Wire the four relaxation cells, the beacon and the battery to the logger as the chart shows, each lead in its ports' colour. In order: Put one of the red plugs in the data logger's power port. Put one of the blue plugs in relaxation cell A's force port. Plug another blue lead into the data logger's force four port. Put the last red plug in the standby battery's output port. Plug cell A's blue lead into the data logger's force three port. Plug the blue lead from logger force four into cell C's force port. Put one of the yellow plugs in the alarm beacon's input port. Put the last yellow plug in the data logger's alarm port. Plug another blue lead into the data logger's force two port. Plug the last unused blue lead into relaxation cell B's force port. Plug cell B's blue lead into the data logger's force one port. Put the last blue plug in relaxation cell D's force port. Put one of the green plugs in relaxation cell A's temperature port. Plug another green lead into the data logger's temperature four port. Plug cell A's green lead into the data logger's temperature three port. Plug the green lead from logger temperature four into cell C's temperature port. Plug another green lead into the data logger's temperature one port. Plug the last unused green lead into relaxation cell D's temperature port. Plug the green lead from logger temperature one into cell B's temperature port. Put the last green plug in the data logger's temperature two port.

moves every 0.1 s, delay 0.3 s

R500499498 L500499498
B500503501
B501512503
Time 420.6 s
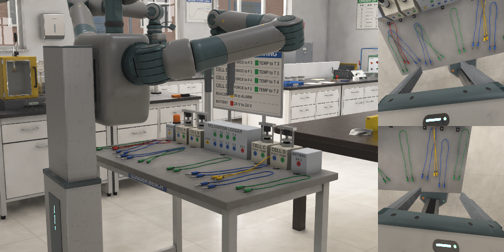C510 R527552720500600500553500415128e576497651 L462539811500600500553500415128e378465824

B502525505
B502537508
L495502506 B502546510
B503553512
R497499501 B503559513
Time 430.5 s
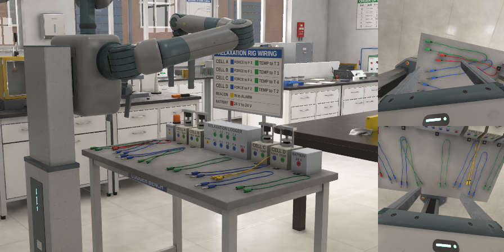C510 R491552782500600500561500421128e545497718 L410599875487599508553500585128e337535889

R521527478501543497500 L497513502501481501500
R526534473501554495486e507510469 L496517503501477501486
R530540469501564494500e507512466 L495520503501473502500
R532544467500569494485e507517466 L494522504501470502485
R533547466499572494500e506520469 L494522504500469503500
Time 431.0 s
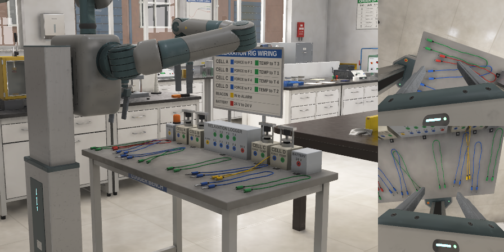C510 R495557778502600501535500406104e547499712 L410601875485599507541500591104e337536889

R533548465497573494486e505523473 L494523504500468503485
R533549465496574495500e504526473 L495523504500468503500
R533549466495574495485e504527471 L495524504500468502486
R532550466494574496500e503529469 L495523504500469502500
R531551467493573498487e501530469 L495523504500469502487
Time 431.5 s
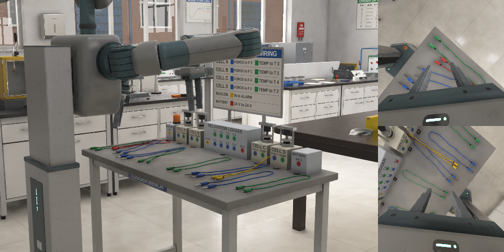C510 R508575766508600494445500416061e550506699 L408610877480598500502500600060e337539888

R528550469493571499500 L495522504500470502500
R526549472494567500492 L495521504500471502492
R520544478495559500500 L496518503500475502500
R515537483496549501500 L497515502500479501497
R509528489497535501500 L498511501500485501500
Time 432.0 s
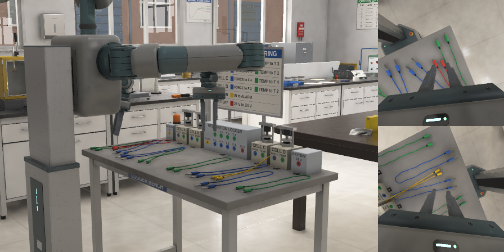C510 R521595753498598480400499503033e551517687 L406620879479597490459500591033e336542887

R505519493498524501500 L498507501500490500500
R502511497499513500500
R501505498500506500497 L499501499500497500500
L499500499500499500500
hold
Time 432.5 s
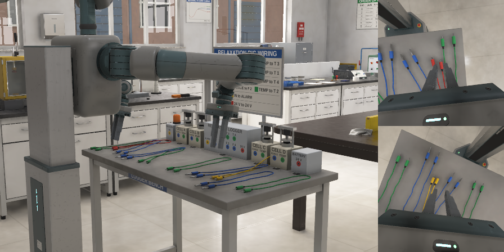C510 R527610747483597480423499563025e550526678 L405626881480597484435500576022e335544886

hold
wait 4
R499498499
hold
hold
hold
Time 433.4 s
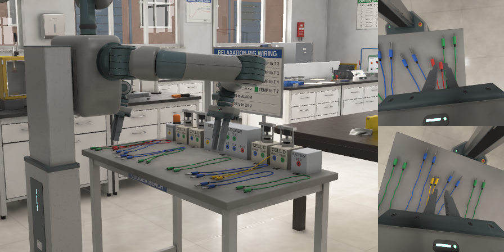C510 R527611747482597481426500567022e550527677 L405627881481597483434500575022e334544886

hold
L501508499500498500496
L501518500500497500500e507504501
R499500499 L501523500500497500500e507508500
L501521500e507508500
L502515497
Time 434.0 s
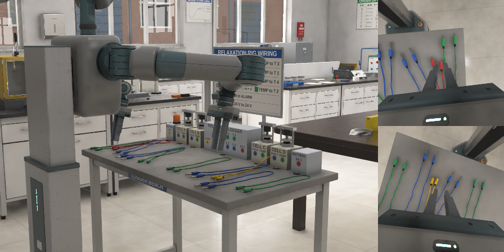C510 R527611747482597481426499567022e550527677 L405628881481597483433500574018e334544886

L503508495
L505503493
L506501493
L504502494
L503505496
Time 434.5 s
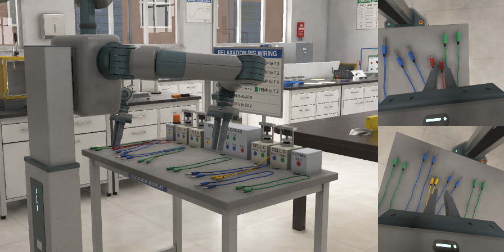C510 R527611747482597481426500567022e550527677 L406635880481597482431500573018e336546886

L501506497
L501506498500500500482
hold
hold
hold
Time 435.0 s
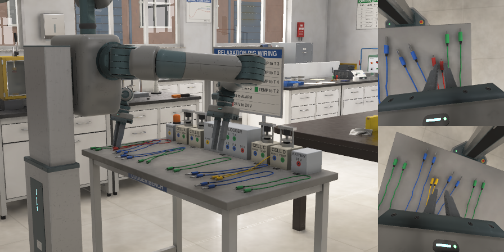C510 R527611746482597481426499567022e550527677 L407635879481597482431500573018e338547886

hold
hold
L500505498501500499512
hold
hold
hold
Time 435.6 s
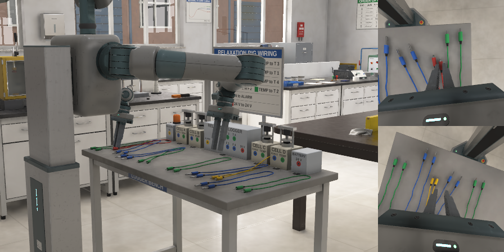C510 R527611746482597481426499567022e550527677 L407635879481596482431500573011e338548887

L498503498
L497497498
L497490498
L498481499
L500476500
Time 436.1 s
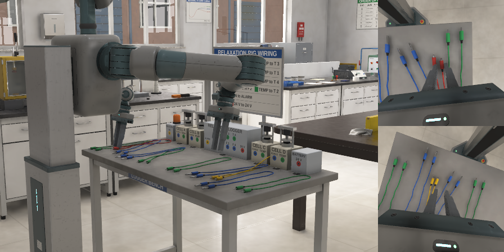C510 R527611746482597481426499567022e550527677 L408635879482597482431501573023e338547886

L500477499
L499483499
L499490499
hold
hold
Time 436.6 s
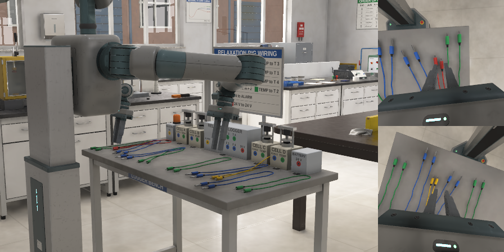C510 R527611747482597481426500567022e550527677 L407629879482597483431500573023e336545887

hold
L494502494
L488505489500500500497
L480507482
L475508477
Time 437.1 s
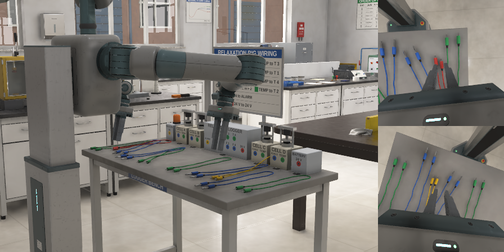C510 R527611747482597481426500567022e550527677 L407627879481597483431500573023e336544887

L474508477
L477509480
L485513487
L492517493
L497516497
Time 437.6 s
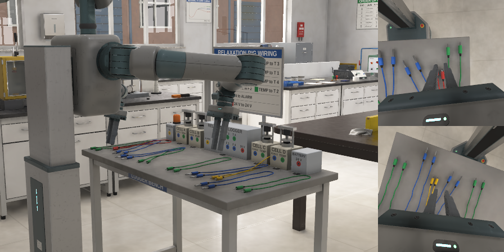C510 R527611747482597481426499567022e550527677 L399630872481597483431500573020e330542885

L500512499
L504506502
L508502506
L511500509500500500500
L512499511
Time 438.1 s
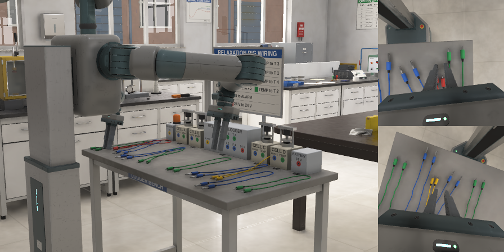C510 R527611747482597481426500567022e550527677 L396636870481597483431500573020e328543884

L513499512
L513499512
L513499512
L513499512
L513499511
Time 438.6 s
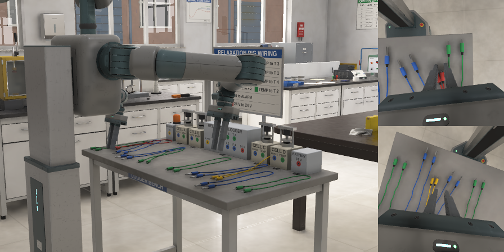C510 R527611747482597481426500567022e550527677 L401636874481597482431500573020e332545885

L513499511
L512499512
L512499511
L509499508
L505498504
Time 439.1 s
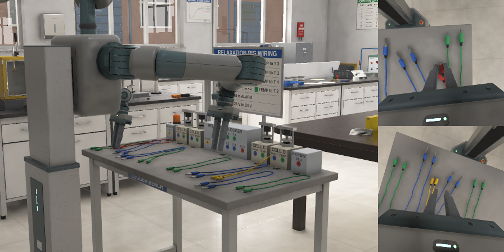C510 R527611747482597481426500567022e550527677 L406636879481597482431500573020e336548886

L501493501
L500486499e501494502
L497479497e498490502
L495476494500500500503e495487502
L493478492
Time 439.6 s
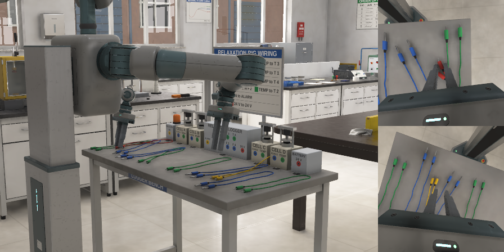C510 R527611747482597481426500567022e550527677 L409636881481597482431500573020e339549887

L492483492
L494489494
hold
hold
hold
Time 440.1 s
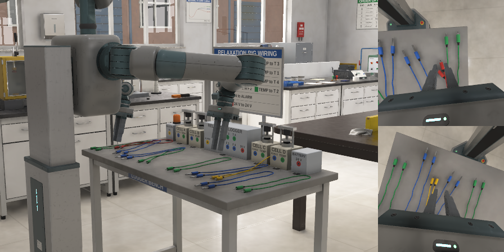C510 R527611747482597481426499567022e550527677 L407628879481597483431500573023e337544887

hold
hold
L495508494500491500494
L491517490500484500500
L491524490500484500500
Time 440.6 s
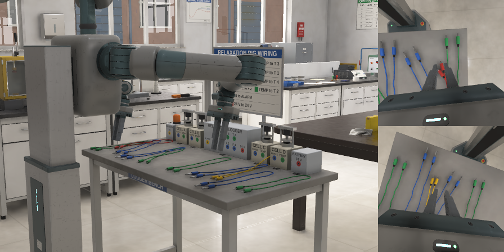C510 R527611747482597481426500567022e550527677 L407627879481597482431500573023e336543887

L494524494
L497519497
L499512499
L500506500
L502502501
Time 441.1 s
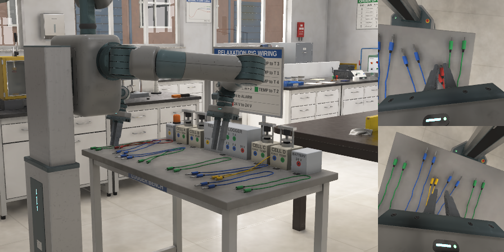C510 R527611747482597481426500567022e550527677 L404634876484597480421500562017e333544886

L504500504
L506499507
L508499509
L508499510
L506499508
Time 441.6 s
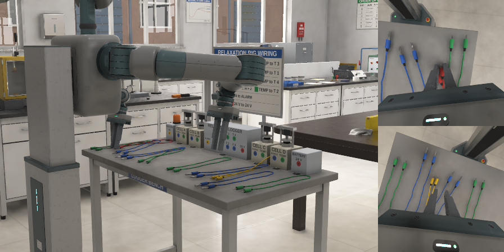C510 R527611747482597481426500567022e550527677 L405637877484597479421500561017e334546886

L504500505501500500483
hold
hold
hold
hold
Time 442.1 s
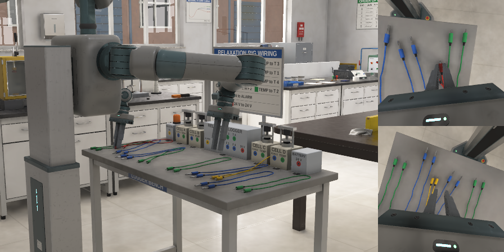C510 R527611747482597481426500567022e550527677 L407637881484597480421500561012e337547886

hold
L500500500500499500510
L500500500500499500506
hold
hold
L500499500
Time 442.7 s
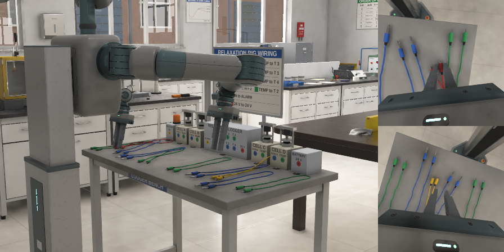C510 R527611747482597481426499567022e550527677 L408637881484597480421499561020e337547886

L501499501
L502499502
hold
hold
hold
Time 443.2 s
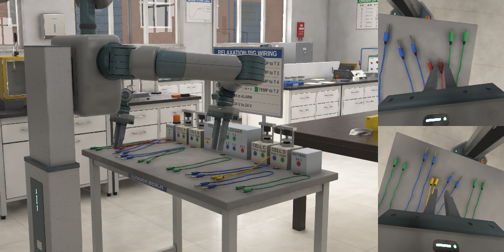C510 R527611747482597481426500567022e550527677 L408637881484597480420500560018e337547886

L500499499500500500482
hold
hold
hold
hold
